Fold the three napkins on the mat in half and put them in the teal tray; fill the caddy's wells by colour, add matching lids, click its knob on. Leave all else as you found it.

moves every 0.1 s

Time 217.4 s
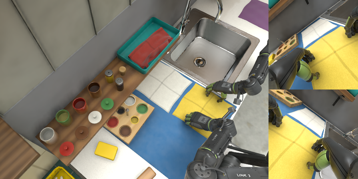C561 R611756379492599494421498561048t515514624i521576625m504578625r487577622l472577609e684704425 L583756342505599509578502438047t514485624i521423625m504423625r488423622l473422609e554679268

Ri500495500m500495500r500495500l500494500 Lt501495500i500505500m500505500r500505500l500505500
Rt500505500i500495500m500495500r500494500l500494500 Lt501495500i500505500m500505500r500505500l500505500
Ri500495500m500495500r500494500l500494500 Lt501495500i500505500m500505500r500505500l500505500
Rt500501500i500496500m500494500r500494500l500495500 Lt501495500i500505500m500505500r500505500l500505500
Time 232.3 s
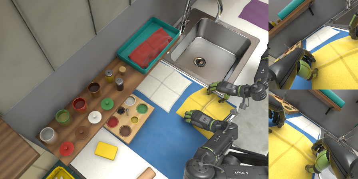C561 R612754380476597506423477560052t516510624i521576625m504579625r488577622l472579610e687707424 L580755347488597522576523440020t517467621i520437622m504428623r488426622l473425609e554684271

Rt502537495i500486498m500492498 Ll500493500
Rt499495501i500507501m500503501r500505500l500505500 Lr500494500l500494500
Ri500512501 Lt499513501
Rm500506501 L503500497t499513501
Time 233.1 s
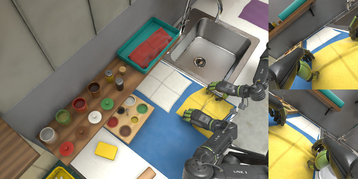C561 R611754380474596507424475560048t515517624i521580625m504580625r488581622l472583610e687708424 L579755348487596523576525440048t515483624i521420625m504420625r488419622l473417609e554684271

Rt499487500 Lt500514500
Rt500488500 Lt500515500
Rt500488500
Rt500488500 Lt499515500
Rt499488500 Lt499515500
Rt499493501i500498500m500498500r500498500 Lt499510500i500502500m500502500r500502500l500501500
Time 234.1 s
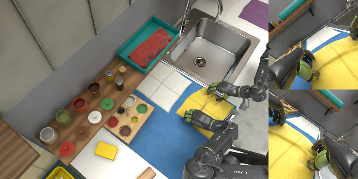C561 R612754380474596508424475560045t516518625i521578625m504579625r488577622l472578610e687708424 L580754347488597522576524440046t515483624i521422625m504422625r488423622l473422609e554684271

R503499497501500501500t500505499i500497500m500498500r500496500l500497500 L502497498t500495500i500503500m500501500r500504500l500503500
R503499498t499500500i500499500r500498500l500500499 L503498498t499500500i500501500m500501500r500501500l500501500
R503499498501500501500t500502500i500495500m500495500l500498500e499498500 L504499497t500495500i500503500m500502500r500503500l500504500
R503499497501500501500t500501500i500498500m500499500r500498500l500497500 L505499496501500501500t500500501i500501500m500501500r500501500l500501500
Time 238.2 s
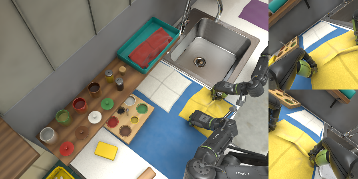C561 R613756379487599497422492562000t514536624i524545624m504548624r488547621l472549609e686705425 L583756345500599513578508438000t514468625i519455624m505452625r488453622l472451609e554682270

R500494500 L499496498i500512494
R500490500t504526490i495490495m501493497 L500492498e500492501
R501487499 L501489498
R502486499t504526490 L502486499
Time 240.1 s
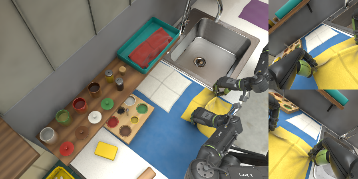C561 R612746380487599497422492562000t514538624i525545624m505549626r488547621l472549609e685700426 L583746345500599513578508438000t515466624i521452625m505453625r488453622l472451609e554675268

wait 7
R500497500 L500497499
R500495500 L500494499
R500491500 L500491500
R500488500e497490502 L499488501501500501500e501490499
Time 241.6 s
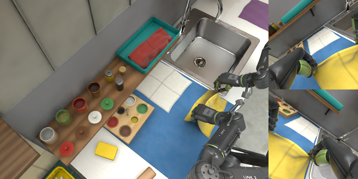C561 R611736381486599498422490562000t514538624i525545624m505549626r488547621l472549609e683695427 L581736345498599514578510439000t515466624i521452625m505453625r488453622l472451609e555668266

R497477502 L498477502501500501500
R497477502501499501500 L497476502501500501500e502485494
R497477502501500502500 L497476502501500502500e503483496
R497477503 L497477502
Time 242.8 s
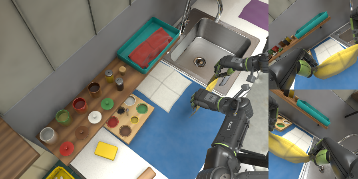C561 R602710386480598502423483561000t514538624i525545624m505549626r488547621l472549609e679680428 L574710351492598518577517439000t515466624i522452625m504453625r488453622l472451609e558654260

R487479510502500502500 L487479509502500502500
R486479510502500502500 L487478509
R485479511502500503500 L486479510502500502500e504492500
R485479511 L486479511502500502500
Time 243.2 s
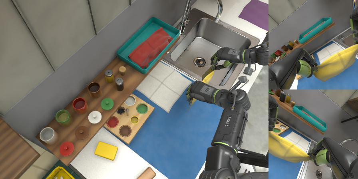C561 R595700392477597505423479561000t514538624i525545624m505549626r488547621l472549609e678676427 L566700356490597521577521440000t516466624i522452625m504453625r488453622l472451609e559651260

R485479511501500502500 L485479511502500502500
R485480512502500503500 L485479511502500503500
R484481512502500503500e495489497 L485481511
R484481511502500502500e494489497 L485481511502500502500
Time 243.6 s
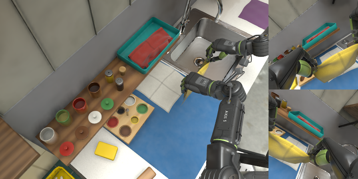C561 R587691398474596507424475560000t514538624i525545624m505549626r488547621l472549609e675672426 L559691361487596523576525440000t516466624i522452625m504453625r488453622l472451609e560649261

R485482511502500502500 L486482511502500502500
R486482511502500503500 L486482511502500502500
R485482511 L485482511502500502500
R484482512502500502500 L485482511502500503500
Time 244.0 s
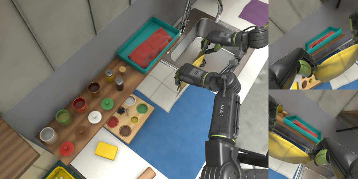C561 R580684403472596509425472559000t514538624i525545624m505549626r488547621l472549609e672669425 L552684367484595526575528441000t516466624i522452625m504453625r488453622l472451609e561647264

R483482514502500503500 L483482513
R482482514502500503500 L482482514502499502500e503495512
R482483514502500503500 L482483514502499503500
R482483513 L483483513502500503500
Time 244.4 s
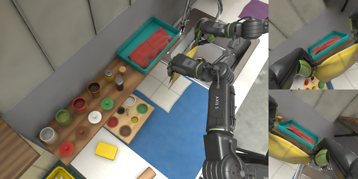C561 R571676410469594512425468558000t514538624i525545624m505549626r488547621l472549609e668667423 L543676373481594527575532442000t516466624i522452625m504453625r488453622l472451609e562645268

R484485512501499502500 L485485512502500502500
R486488510502499502500 L487487510502499502500
R491491508 L491490507
R495493504501500501500 L495493504
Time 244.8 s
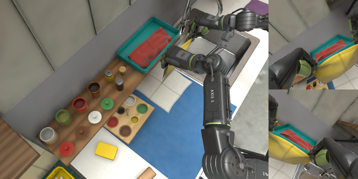C561 R565671415467593513425466557000t514538624i525545624m505549626r488547621l472549609e665665421 L537671378478593529574535443000t516466624i522452625m504453625r488453622l472451609e562645273

hold
R501498500
R501499500500500501500 L501499499
hold
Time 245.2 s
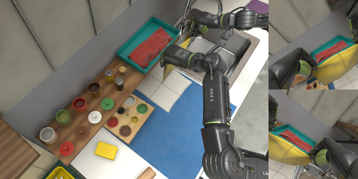C561 R564670415466593514426465557000t514538624i525545624m505549626r488547621l472549609e664665421 L536670378478593529574535443000t516466624i522452625m504453625r488453622l472451609e562645273

R501499499
hold
hold
hold
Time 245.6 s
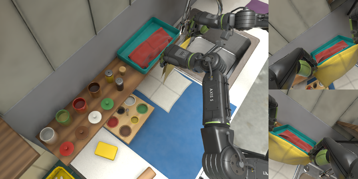C561 R564670415466593513426465557000t514538624i525545624m505549626r488547621l472549609e664665421 L536670379478593529574535443000t516466624i522452625m504453625r488453622l472451609e562645273

hold
hold
hold
hold
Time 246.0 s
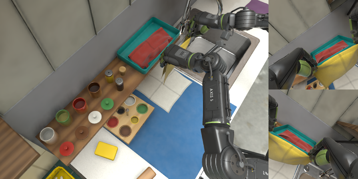C561 R564670415466593513426465557000t514538624i525545624m505549626r488547621l472549609e664665421 L536670379478593529574535443000t516466624i522452625m504453625r488453622l472451609e562645273

hold
hold
hold
hold
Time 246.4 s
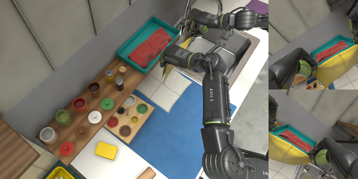C561 R564670415466593513426465557000t514538624i525545624m505549626r488547621l472549609e664665421 L536670379478593529574535443000t516466624i522452625m504453625r488453622l472451609e562645273

hold
R500495500 L500495500
R499491501501500501500 L499491501501500501500
R498486502502500502500e497492497 L498486502502500502500
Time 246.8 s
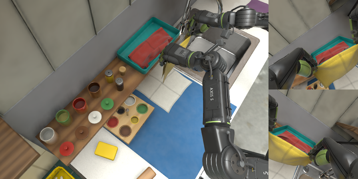C561 R564669416465593514426464557000t514538624i525545624m505549626r488547621l472549609e664665420 L536669379478593530574536443000t516466624i522452625m504453625r488453622l472451609e563645273

R496482503502500503500e496490496 L496482503502500503500
R494479503502500503500 L494479504502500504500
R493478504503500503500 L493479504503500504500
R492479505503500504500 L492479505503500504500e504494506
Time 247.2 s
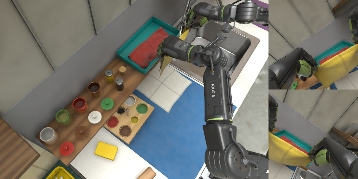C561 R560659418461590518428458555000t514538624i525545624m505549626r488547621l472549609e662660418 L532659381472590534572543445000t516465624i522452625m504453625r488453622l472451609e564643275

R492481506503500504500 L492481506503500504500
R492485506503500504500 L492485506503500504500
R491491507503500504500 L491490506503500503500
R490495507503500504500 L491495507503500503500
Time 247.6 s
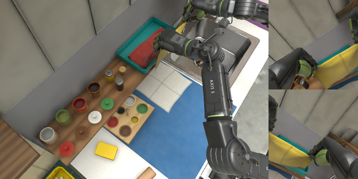C561 R555654421456587521430452553000t514538624i525545624m505549626r488547621l472549609e660658417 L527654385468587537570548447000t516465624i522452625m504453625r488453622l472451609e565641277

R489498507502500503500 L490498508503500503500
R488500509502500503500 L488499509502500503500
R488500510502500503500 L487499510502500503500
R487499511502500503500 L486499511502500503500
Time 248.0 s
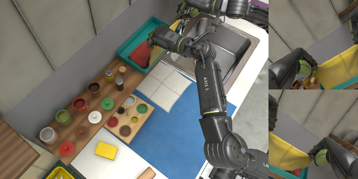C561 R550654425453585523432448552000t514538624i525545624m505549626r488547621l472549609e657660415 L522654389465585540568552448000t516465624i522452625m504453625r488453622l472451609e565643281

R486499512503500504500 L486499511503500503500
R485499512503500504500 L485499511503500503500
R484500511502500503500 L484499512502500503500e504505517
R484499512502500503500 L484500512502500503500e504505519
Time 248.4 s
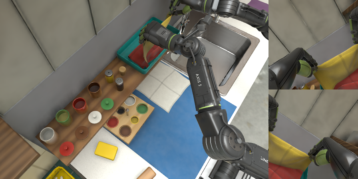C561 R542654431449582526434443550000t514538624i525545624m505549626r488547621l472549609e653661412 L514654394462582542565556450000t516465624i522452625m504453625r488453622l472451609e565646287

R485500512502500503500 L486499512503500503500e503507520
R486499511502501503500 L486499511503500503500e503508520
R487500510502501503500 L487499510502500503500
R489499509503500503500 L488499509502499503500
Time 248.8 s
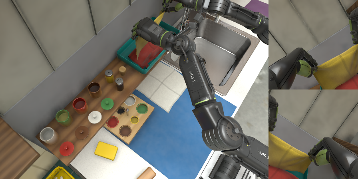C561 R534654437446579529437439548000t514538624i525545624m505548626r488547621l472549609e648661408 L507654401458579545563561452000t516465624i522452625m504453625r488453622l472451609e567648294

R490499508503500503500 L490500508502499503500
R491500507502500503500 L491501508502500503500
R491502507502500503500 L491501507503500503500
R492503507502500503500 L492503506503500503500
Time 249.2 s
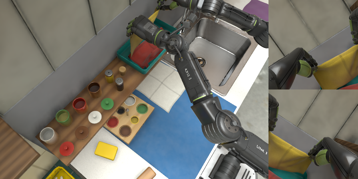C561 R529655441443576531440435546000t514538624i525545624m505548626r488547621l472549609e644662404 L501655405455576547560565454000t516465624i522452625m504453625r488453622l472451609e569651301

R492505506502500503500 L492505506502500503500
R492506506502500503500 L492506506502500503500
R493507506502500503500 L493507506502500503500
R494507505502500503500 L494507505502500503500
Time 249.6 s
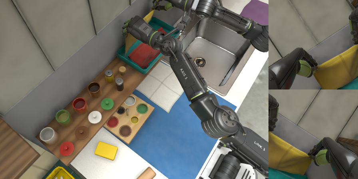C561 R525658444440573533442432545000t514538624i525545624m505548626r488547621l472549609e640663400 L498658408452573549558568455000t516465624i522452625m504453625r488453622l472451609e570655306

R495507504502500503500 L494507504502500503500
R496506503502500503500 L496506503502500503500
R497505502502500502500 L497506502502500502500
R499503501 L499504501
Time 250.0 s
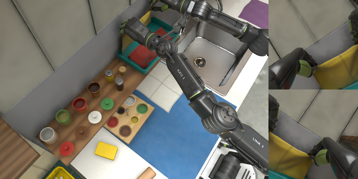C561 R522661447437570535444429542000t514538624i525545624m505548626r488547621l472549609e636664395 L494661410450570551555572457000t516465624i522452625m504453625r488453622l472451609e572659311

R502502500501501501500 L501502499
hold
hold
hold
hold
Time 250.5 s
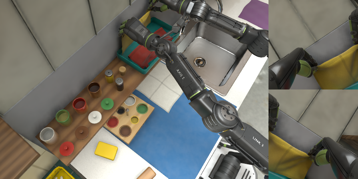C561 R521662447437569536445428542000t514538624i525545624m505548626r488547621l472549609e635664394 L493661411450569551555572457000t516465624i522452625m504453625r488453622l472451609e573660312

hold
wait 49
R504501497 L504500497
R504502497 L504502497
R505504498 L504504497
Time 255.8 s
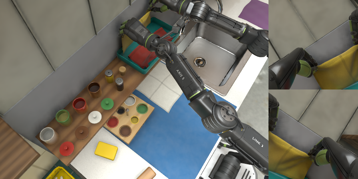C561 R521662447437569536445428542000t514538624i525545624m505548626r488547621l472549609e635665395 L494662411450569552555572458000t516465624i522452625m504453625r488453622l472451609e573660312

R505506498499499499500 L505505497
R505507498 L506505497499500499500
R506506497499500499500 L506505496
R506505497 L506505496499500499500
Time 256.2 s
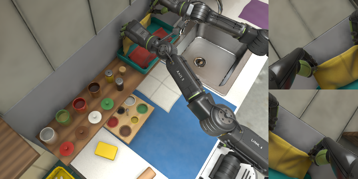C561 R522665447438571535444430543000t514538624i525545624m505548626r488547621l472549609e637667398 L495665410450570551556571457000t516465624i522452625m504453625r488453622l472451609e571660309

R506504496499500499500 L506504496499500499500
R506504496499500498500 L506504496499500498500
R506504496499500498500 L505504495499500498500
R506505495498500498500 L506505495498500498500
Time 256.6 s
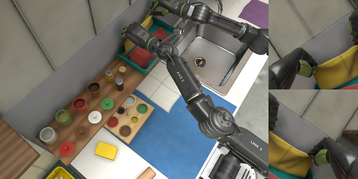C561 R524668446440573534442432545000t514538624i525545624m505548626r488547621l472549609e639668400 L496667409452573549558568456000t516465624i522452625m504453625r488453622l472451609e569660307

R507505495498500498500 L506505495498500498500
R507504495498500498500e503499503 L507504495498500498500
R507504495498500498500 L507504495498500498500e499498498
R507504495498500497500 L507505495498500497500e500497499
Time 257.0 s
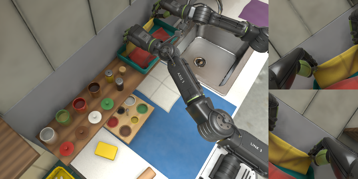C561 R526670445443576531440435547000t514538624i525545624m505548626r488547621l472549609e641668403 L498670408455576547560565453000t516465624i522452625m504453625r488453622l472451609e568659304

R507505495498500496500 L507505495498500496500
R507506495497500496500 L506506494497500496500
R507505495497499497500 L507505494497500497500
R507505495497500497500 L507505495497500497500
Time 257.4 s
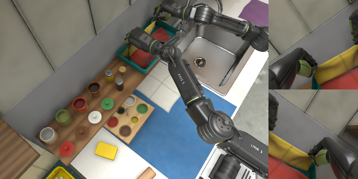C561 R528673443446580528436440549000t514538624i525545624m505548626r488547621l472549609e643669405 L500672406459580544564560451000t516465624i522452625m504453625r488453622l472451609e567658302

R507505495497500496500 L507505495497500496500
R507505494497500496500 L507506494497500496500
R507505495497500496500 L507506494497500496500
R507505495497500496500 L507506495497500496500
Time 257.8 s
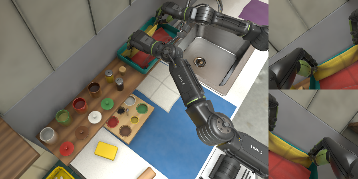C561 R530676441452584524433447552000t514538624i525545624m505548626r488547621l472549609e644669406 L503676404464584540567553449000t516465624i522452625m504453625r488453622l472451609e566658301

R507505495497500496500 L507505495497500496500
R507506495497500496500 L508506495497500496500
R507506495497500496500 L508506495497500496500
R507506495497500496500 L507506494496500496500
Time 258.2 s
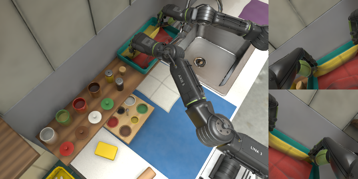C561 R533679439457588520430454554000t514538624i525545624m505549626r488547621l472549609e644669407 L505679402469588536570546446000t516465624i522452625m504453625r488453622l472451609e566658300

R507506494497500495500 L507506494496500496500
R507505494497500496500 L507505495497500495500
R507504494497500496500 L507505495497500495500
R508506495496500495500 L507506494497500496500
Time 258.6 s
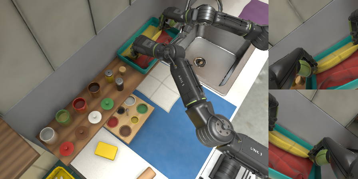C561 R535683437464592516427461556000t514538624i525545624m505549626r488547621l472549609e645669407 L508682400476592531573539444000t516465624i522452625m504453625r488453622l472451609e566658300

R507506494496500495500 L507506494496501496500
R508506494496500495500 L508506494496500495500
R508506494496500495500 L508506494496500494500
R508505495496500495500 L508505494496500495500
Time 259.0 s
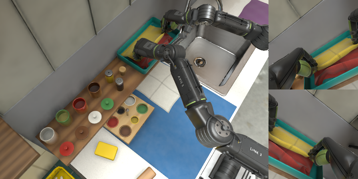C561 R538686435471595510424471558000t514538624i525545624m505549626r488547621l472549609e645669407 L511685398483595526576529442000t516465624i522452625m504453625r488453622l472451609e565658299

R507505495497500495500 L507504495496500496500
R506503495498500497500 L506503496497500497500
R504501496498500498500 L504502496499500498500
L503500497500500499500
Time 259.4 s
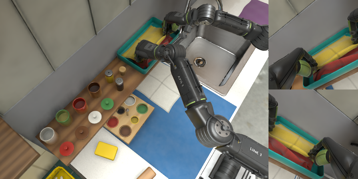C561 R540688433475597506423476559000t514538624i525545624m505549626r488547621l472549609e645669407 L513687397487596523577525441000t516465624i522452625m504453625r488453622l472451609e565658299

R502499499
L501499499
hold
hold
